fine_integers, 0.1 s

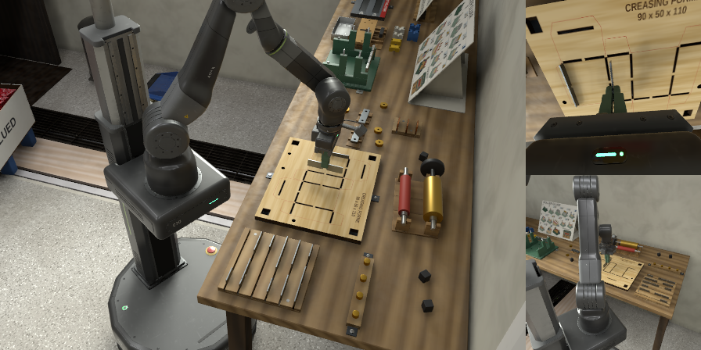R 335 344 52, 0 -1 -100, 47 -88 1, 2. Base. Camera 1048 -541 1039, -55 49 -68, 67 74 0
33527,34356,5249,30405,7530,-9,209,0,0,0

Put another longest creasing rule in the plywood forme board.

33286,35146,4434,30354,8198,16,10,-19,-7,0
